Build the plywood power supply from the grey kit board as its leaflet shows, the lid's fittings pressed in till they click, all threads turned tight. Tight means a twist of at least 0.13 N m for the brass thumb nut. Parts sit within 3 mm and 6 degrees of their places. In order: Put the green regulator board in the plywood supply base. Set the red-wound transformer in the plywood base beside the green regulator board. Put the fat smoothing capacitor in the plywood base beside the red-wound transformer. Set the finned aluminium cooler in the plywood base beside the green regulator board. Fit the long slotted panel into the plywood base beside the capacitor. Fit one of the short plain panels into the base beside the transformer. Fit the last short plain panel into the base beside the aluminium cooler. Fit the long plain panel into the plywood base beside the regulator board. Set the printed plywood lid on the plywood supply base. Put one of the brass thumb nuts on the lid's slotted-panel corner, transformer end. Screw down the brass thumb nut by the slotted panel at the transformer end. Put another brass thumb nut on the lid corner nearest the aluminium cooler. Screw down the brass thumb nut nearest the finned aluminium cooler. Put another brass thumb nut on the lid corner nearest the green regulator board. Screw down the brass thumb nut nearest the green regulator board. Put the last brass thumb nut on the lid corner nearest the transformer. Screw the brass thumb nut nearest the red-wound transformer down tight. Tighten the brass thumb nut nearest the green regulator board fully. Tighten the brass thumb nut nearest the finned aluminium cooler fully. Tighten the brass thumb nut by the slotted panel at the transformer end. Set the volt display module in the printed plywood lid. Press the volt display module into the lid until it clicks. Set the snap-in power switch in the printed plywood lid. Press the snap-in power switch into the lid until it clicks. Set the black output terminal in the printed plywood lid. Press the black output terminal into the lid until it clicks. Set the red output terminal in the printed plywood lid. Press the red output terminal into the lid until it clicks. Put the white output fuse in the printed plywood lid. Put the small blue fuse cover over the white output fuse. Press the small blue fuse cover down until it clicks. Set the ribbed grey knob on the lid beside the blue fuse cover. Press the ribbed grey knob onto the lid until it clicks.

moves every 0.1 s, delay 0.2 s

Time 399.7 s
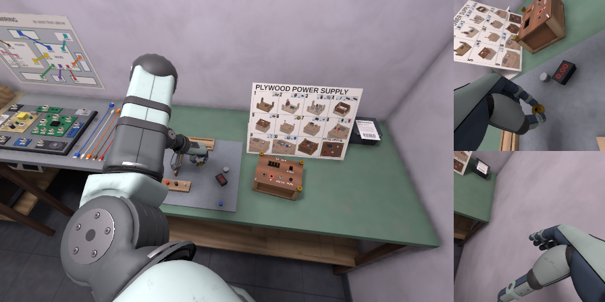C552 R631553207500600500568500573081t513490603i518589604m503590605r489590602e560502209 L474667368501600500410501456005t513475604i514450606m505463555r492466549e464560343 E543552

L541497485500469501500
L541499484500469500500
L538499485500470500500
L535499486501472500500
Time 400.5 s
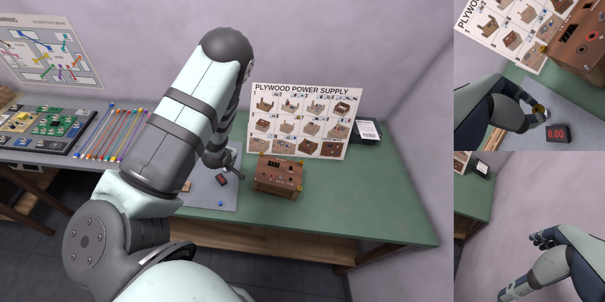C552 R631553207500600500568500573081t513490603i518589604m503590605r489590602e559502209 L504661359500600500468500405006t513475605i514450606m505462553r492465547e500544328 E543552

L536499489501469500500
L528499490501475500500
L516499494501484500500
L506499497501492500500
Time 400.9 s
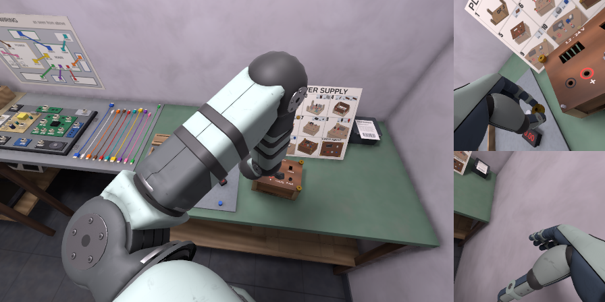C552 R631553207500600500568500573081t513490603i518589604m503590605r489590602e559502209 L520661354500600501510501401006t513475605i514450606m505462553r492465547e517547315 E543552

hold
L499500500
hold
hold
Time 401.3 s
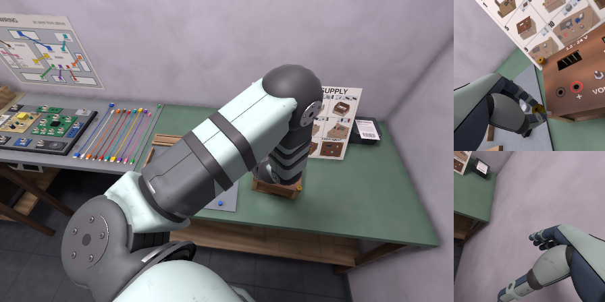C552 R631553207500600500568500573081t513490603i518589604m503590605r489590602e559502209 L525661352499600502525502403006t513475605i514450606m505462553r492465547e520549312 E543552

Lt502490497r500499500
hold
L497500501
hold
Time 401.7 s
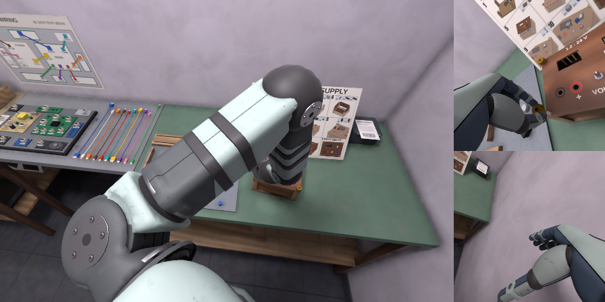C552 R631553207500600500568500573081t513490603i518589604m503590605r489590602e559502209 L525661352499600502525502403006t513475605i514450606m505462553r492465547e520549312 E543552

hold
hold
L499503500
L498506500499499499500
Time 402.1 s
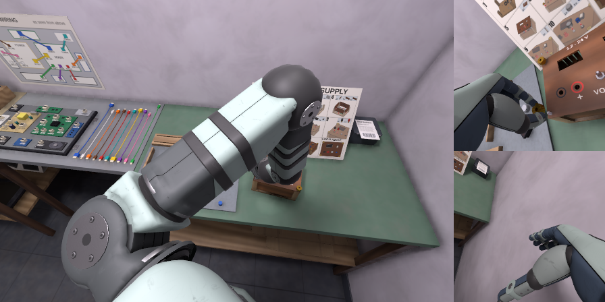C552 R631553207500600500568500573081t513490603i518589604m503590605r489590602e559502209 L524661353499600502525502403006t514475604i514450606m505462553r492464547e520549312 E543552

L498508501
L498507501
hold
L499501500500500499500
